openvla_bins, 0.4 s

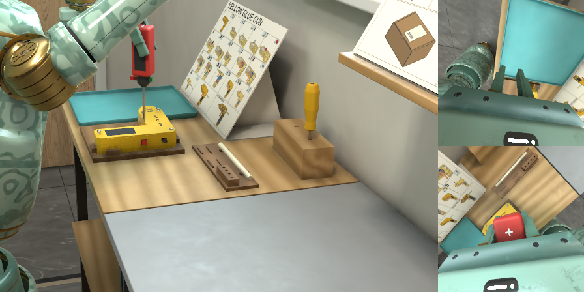R -156 -213 1562, 37 90 24, -25 35 -90, 42. L -344 -232 1836, -2 93 36, 96 -9 28, 25. Base. Camera 616, 2 -93 -36

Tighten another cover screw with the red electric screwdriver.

72 132 115 127 180 148 74 128 128 128 128 128 128 57 128 128 128
